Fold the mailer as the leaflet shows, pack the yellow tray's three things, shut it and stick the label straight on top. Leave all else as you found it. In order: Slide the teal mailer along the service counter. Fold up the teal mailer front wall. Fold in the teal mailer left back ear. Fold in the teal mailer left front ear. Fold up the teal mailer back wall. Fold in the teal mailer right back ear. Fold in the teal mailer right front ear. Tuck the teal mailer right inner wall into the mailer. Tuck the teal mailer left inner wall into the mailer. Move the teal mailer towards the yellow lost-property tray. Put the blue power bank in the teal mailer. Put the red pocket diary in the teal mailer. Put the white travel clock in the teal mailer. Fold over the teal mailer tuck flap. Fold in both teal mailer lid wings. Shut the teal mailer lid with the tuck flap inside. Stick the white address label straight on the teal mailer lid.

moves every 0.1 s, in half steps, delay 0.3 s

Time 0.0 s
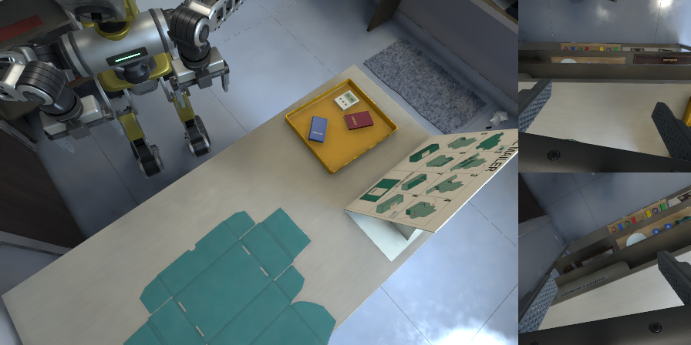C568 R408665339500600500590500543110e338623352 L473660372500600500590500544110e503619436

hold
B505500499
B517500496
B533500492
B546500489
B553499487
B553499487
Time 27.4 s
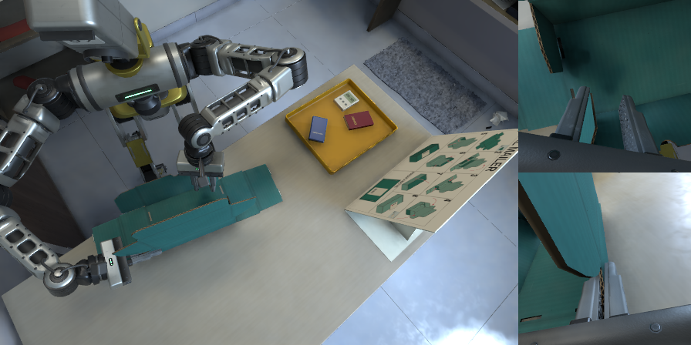C568 R447698278586535537539502408003e344676304 L475691317500596470400500502043e528643382

R519502454503502503500 L560498471425454487500
R514502465 L541496479444468490500
L517496490472486496500
R500500494498502499500
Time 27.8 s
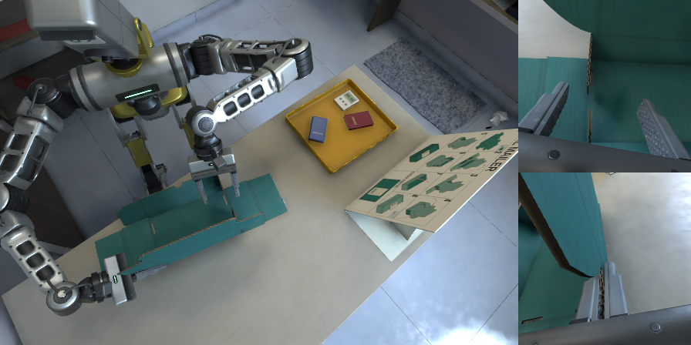C568 R451698268586535538539505408003e355676302 L488686309522573435404503471076e531642389

hold
hold
L500506500
L497530503e496508491
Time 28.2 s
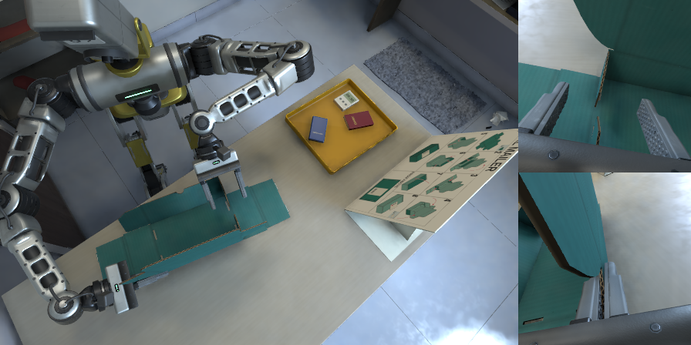C568 R452698265586535538539506408003e361677301 L491686307531558425408500461076e533644389

L495558505500498500500e497516480
L494572507500496500500e496526472
L496568505e500528477
L502538492502498501500
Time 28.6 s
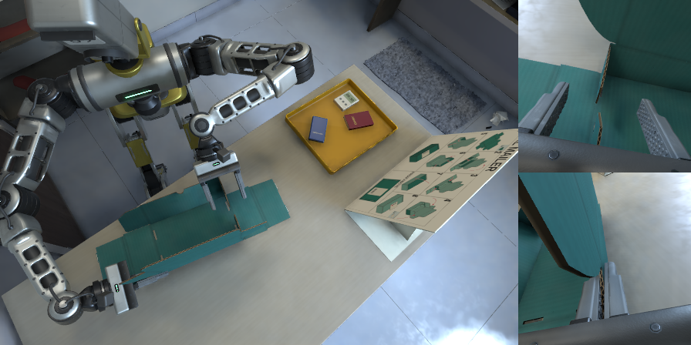C568 R452698265586535538539506408003e361677301 L491691308532558425408500461076e533645389

L510506478504500501500
R502502501 L513496468511500505500
L516500465517498507500
L516504465521500508500
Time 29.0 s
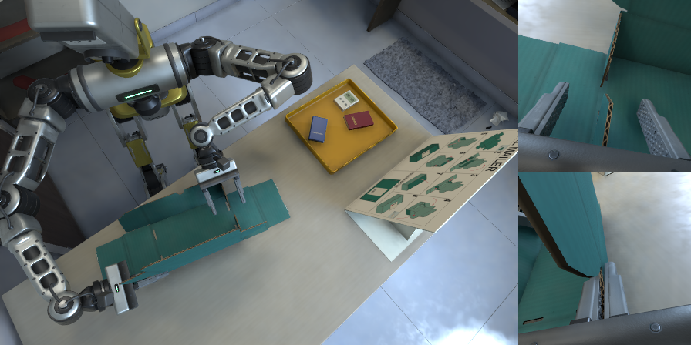C568 R452698265586535538539506408003e361677301 L491701307533559426409500459076e532650384

L515508469521500508500
L510506480513500506500
hold
L501498498
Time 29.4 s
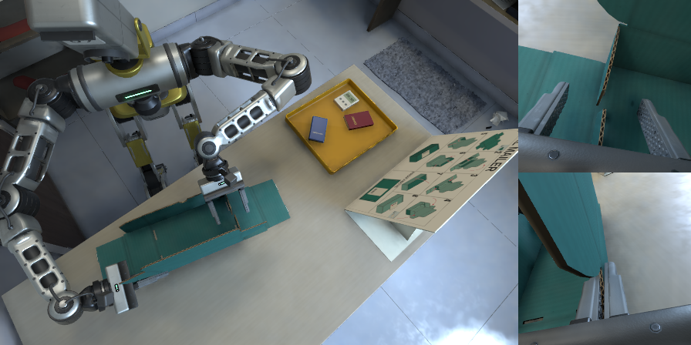C568 R453698265586535538539506408003e361677301 L494701300529570435409500459076e532649383

L501500498498500499460
L500500500498500499460
L500500500500500500469
hold
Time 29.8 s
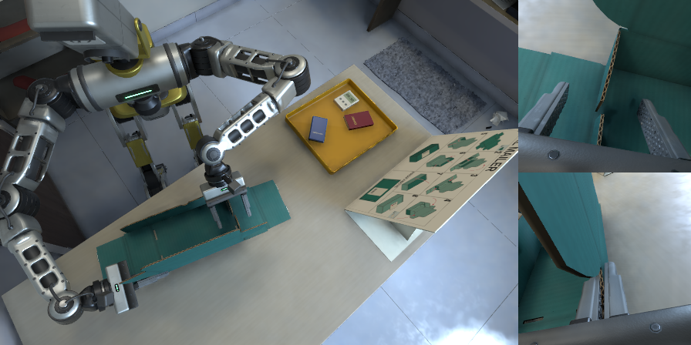C568 R453698265586535538538506408003e361677301 L495702299528573438409500459075e531649382

hold
L500500500500500500470
hold
hold
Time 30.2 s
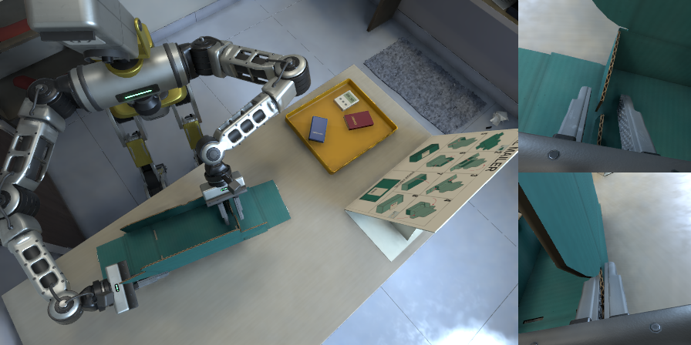C568 R453698265586535538538506408003e361677301 L495702299528573438409500459030e531649382

hold
hold
hold
R502500501498500499523 L499500498
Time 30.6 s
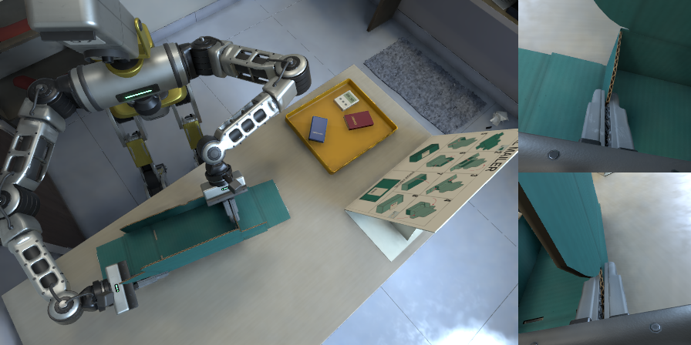C568 R453698265586534538539506408003e361677301 L495702299527573437408499460003e531649383

hold
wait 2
R477490487493500509500
R436472467484498520500
R407472455478496535500
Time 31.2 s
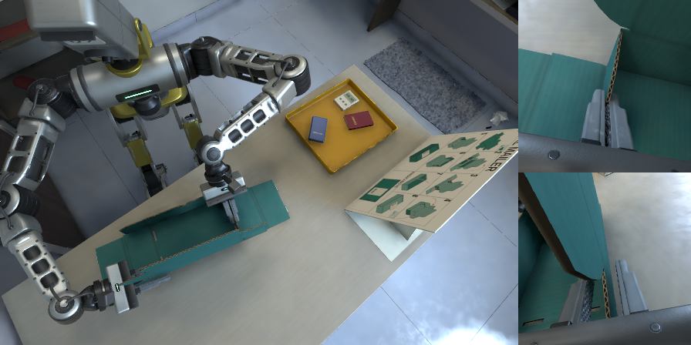C568 R453698265586535538539505408026e361677301 L495702299527573438409500460003e531649382

R399492453474496547500
R433514458476498549475
R490530468479500546500
R527528493486500535500
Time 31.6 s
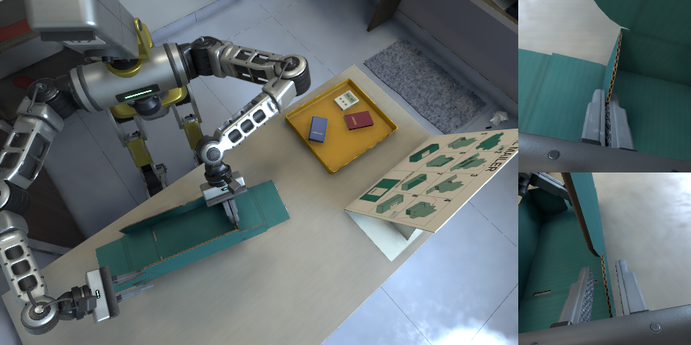C568 R441694259579550535539501408026e359669301 L495702299527573438409500460003e531649382

R530514525493500517500e501474502
R516504546498508506500e446476506
R503498555499520502500e416478511
R500496560499528502500
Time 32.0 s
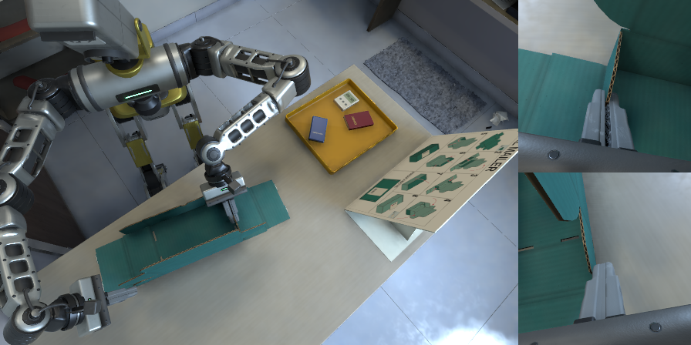C568 R436699254557578525540500408000e366660302 L495702299527573438409500460003e531649382

R512498562499542504500
R528498562500560506500
R537498554501568504500e484428529
R541500539502568501500e515416529
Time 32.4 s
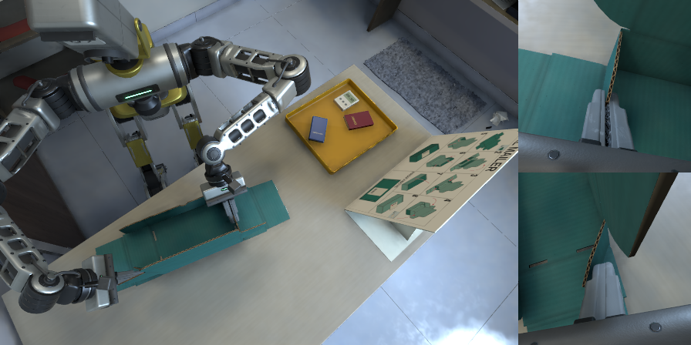C568 R437699264558580516527500404000e352656304 L495702299527573437408500460003e531649382

R543502523501564496500
R543502510498558493500
R541500501496554491500
R540500497495552488500
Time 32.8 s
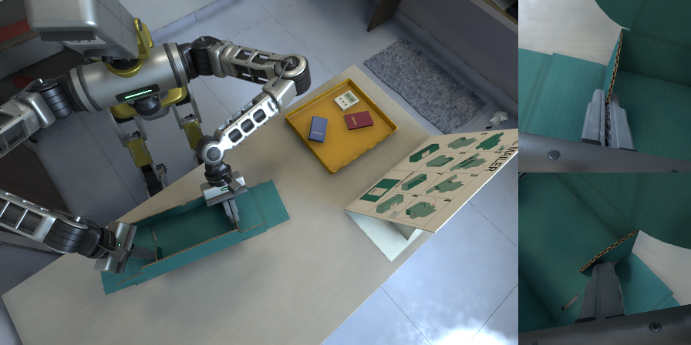C568 R445698275556581484474499403000e350638311 L495702299527573438408500460003e531649382

R539502488493550488500e598440544
R539502480491548487500e588470527
R533500478491540489500e559500504
R521498485494522492500e523512492
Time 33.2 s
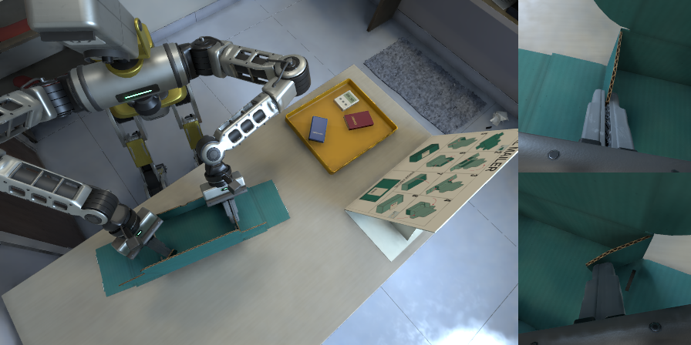C568 R454699275550576459438499421000e369623320 L495702299528573438409500459003e531649382

Re501514490
hold
Re493510490
hold
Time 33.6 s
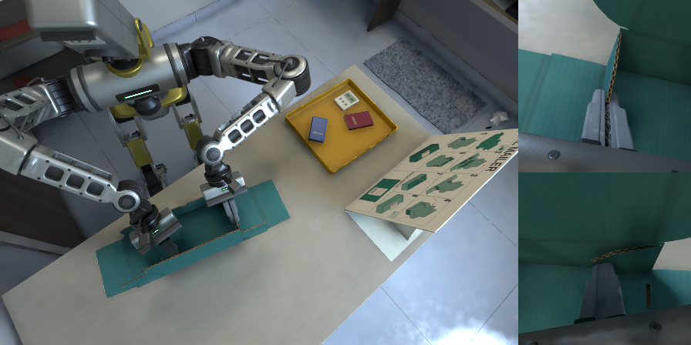C568 R460699272544571445422500437000e376623320 L495702299528573438409500459003e531649382

R497496503505498504500e489504495
R490478520515492515500e472508490
R476460539526486526500e456520479 L500500500
R461446557541478539500e461520483
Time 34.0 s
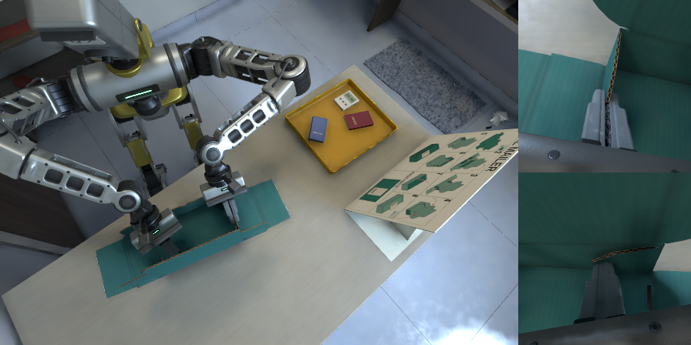C568 R460699272544571445422500437000e374625319 L495702298528573438409500459003e531649382

R442446573544476542500
R422466578533484530500
R404488568520494518500
R395498562511500512500
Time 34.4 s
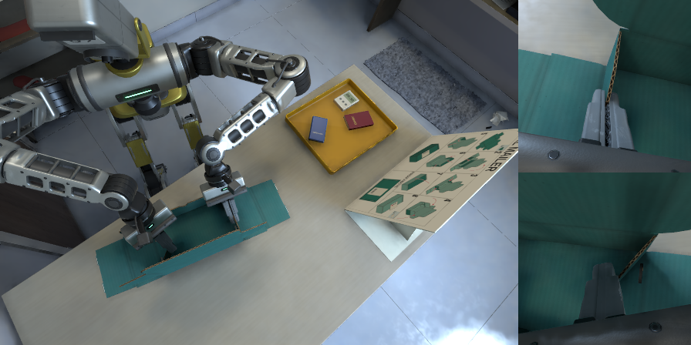C568 R455691279534587463428498430000e368628316 L495702298528573438409500459003e531649382

R401508555506500508500
R418534541
R441554518501502502500e448516508
R469560485
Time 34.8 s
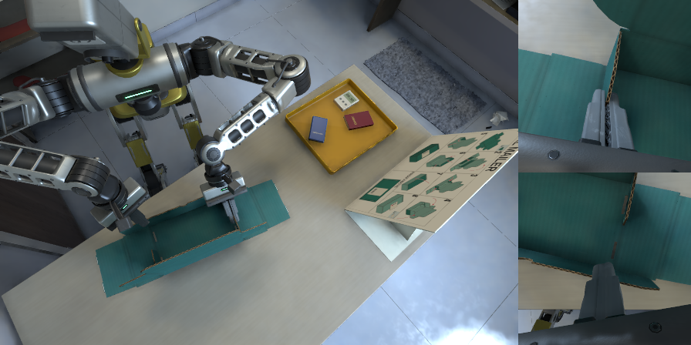C568 R433686296521596482434500425000e348627320 L495702299528573438409500460003e531649382

R496548457
R516526438
R533506435
R553500446
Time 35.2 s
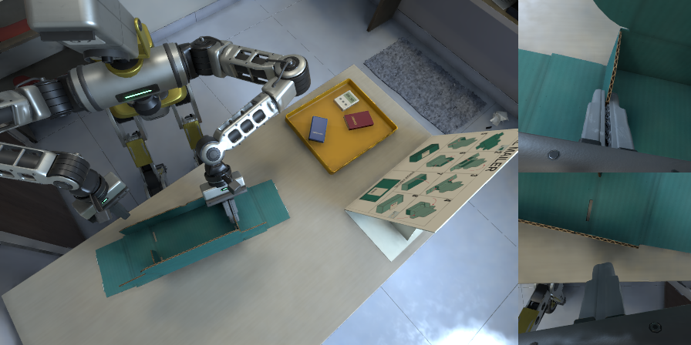C568 R422697297519597483434500425000e342631318 L495702299528573438409500459003e531649382

R569500468
R579500493e576492490
R574498517
R563498543
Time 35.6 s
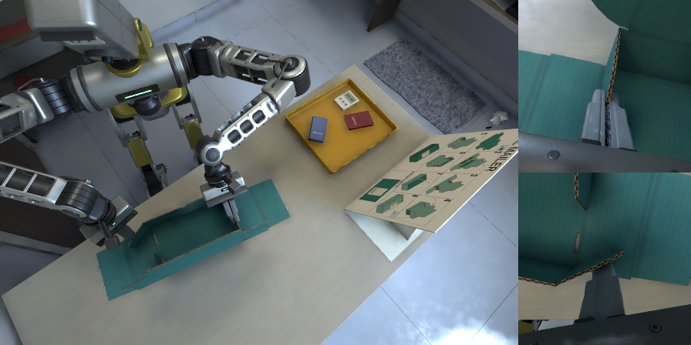C568 R429699285519597483434500425000e351633314 L495702298529573438409500458003e531649382

R547500555
R528500549
R511500534
R501500517
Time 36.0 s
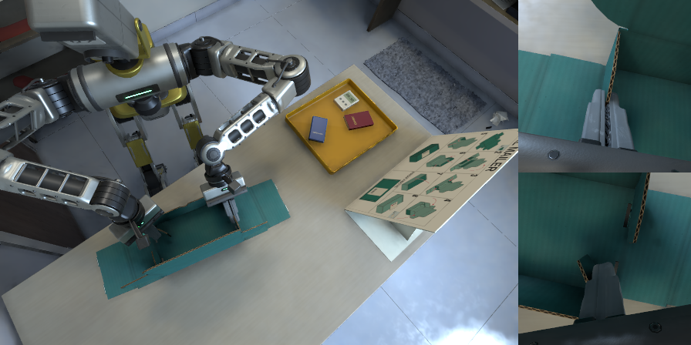C568 R445699288519597483434500425000e365631313 L495702299528573438409500459003e531649382

hold
R501502504
hold
hold
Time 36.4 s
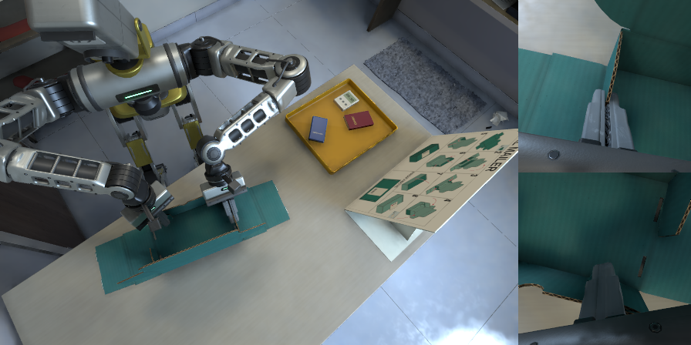C568 R448699296519597482434500425000e368629315 L494702299527573437408500461003e531649382

hold
hold
hold
hold
hold
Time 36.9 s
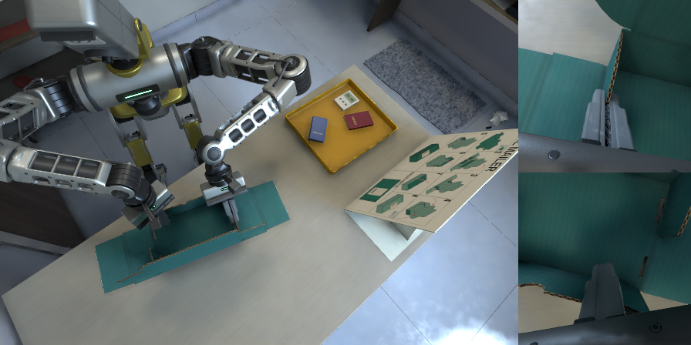C568 R449699296519597482434500425000e368629315 L495702299526573437408500461003e531649383

hold
R502488492
R509454467
R500432448502506494500
R467446449504522480500
R432470454505538468500e400502509
R411488460507546462500
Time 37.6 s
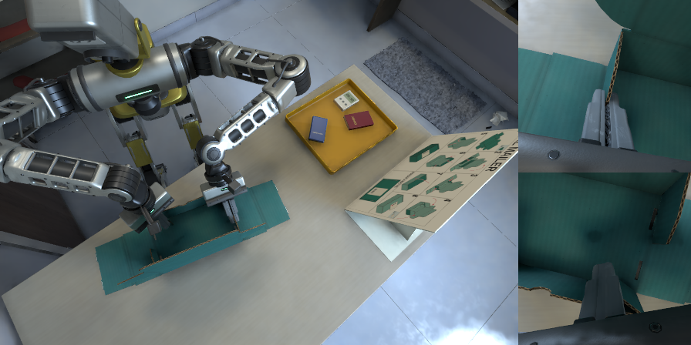C568 R450692292520596483433500425000e369629315 L495702299527573438408500460003e531649382

R404498466508546459500
R400506465510538459500
R400510463514526458500
R401514459518514459500
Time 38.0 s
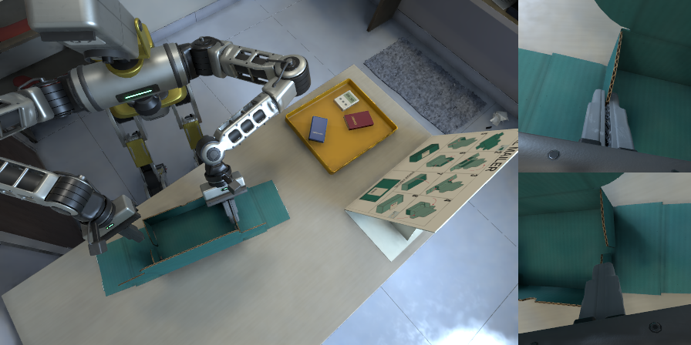C568 R432686281540589478416526451000e342632318 L495702299527573438408500460003e531649382

R402520458520504458500
R402520456518500457500e424588541
R417516464514500465500e451562534
R455508481507500481500
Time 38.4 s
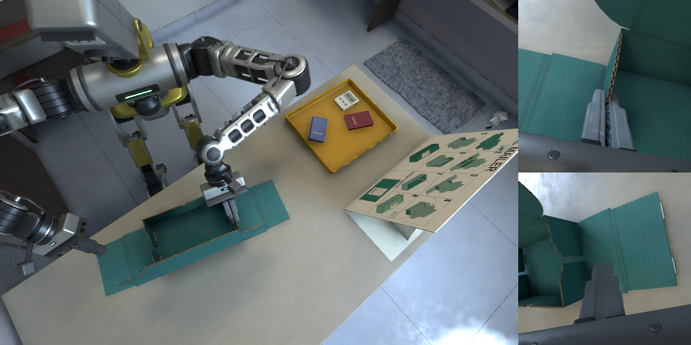C568 R413689274561577481422553466000e321647323 L495702299527573438408500460003e531649382

R489502495
hold
hold
R504510499 L502500501496498505500
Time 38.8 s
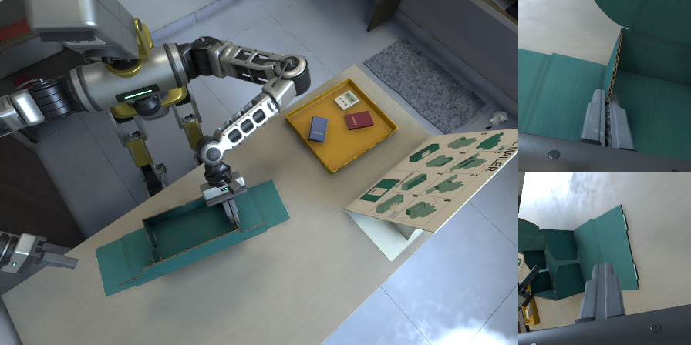C568 R399691268576564487435571472000e310661329 L495702299527573438409500460003e531649382

R507518498 L504500501494498513500
R507522496 L506500502493500517500e518508526
R507522496 L505500504491500516500
R505522495 L505500504492500514500
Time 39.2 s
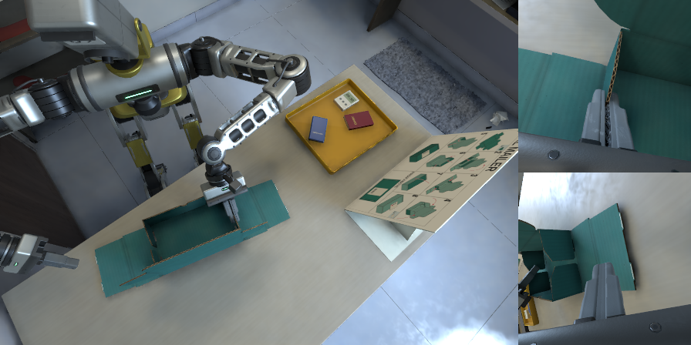C568 R399693268575564487435571472000e310661329 L495702299526573437409497459003e531650383

R511520497 L504500501494500515500
R537514510
R560502521498500501500
R566476517494502507500 L500500500
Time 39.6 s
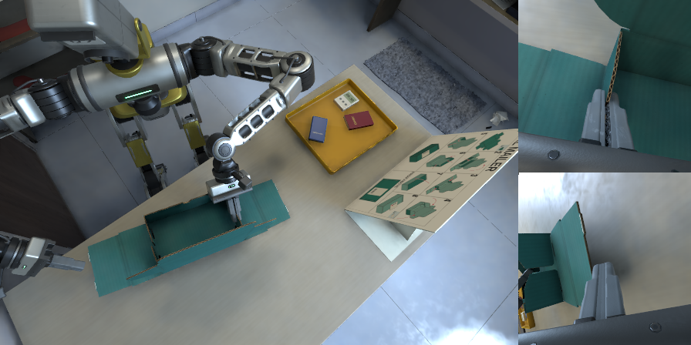C568 R401698267575564487435571472000e311661328 L496701299517572433410484460003e535652388

R564450510492502512500e542444477
R566442508491500518500e552430477 L490500497500502500500
R565444506488502520500e560428480 L488500497502504494500
R573452506488502520500 L485500496503506490500
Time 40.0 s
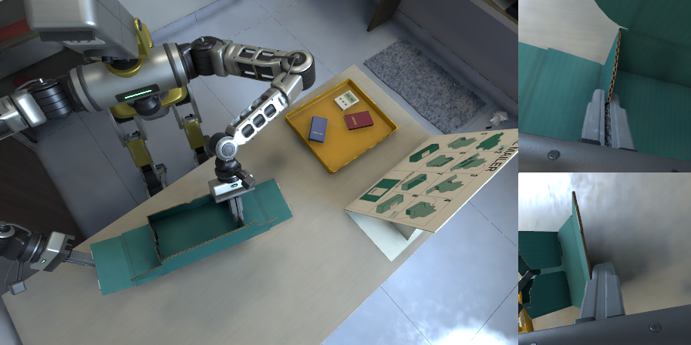C568 R412695269573566484433568470000e315658324 L497701299518572433410484459003e536653389

R577462505488502520500 L487500496503504488500
R579474506488502520500 L488500497506506487500
R577482507489502516500 L490500497504506487500
R548492505493500509500
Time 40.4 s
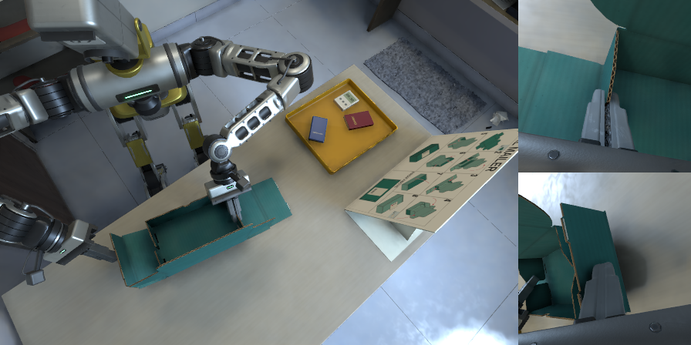C568 R427684271562575478423554466000e328642320 L496701299524573436410492457003e534651386

R516498501
L496500499
hold
R502502499500500500540
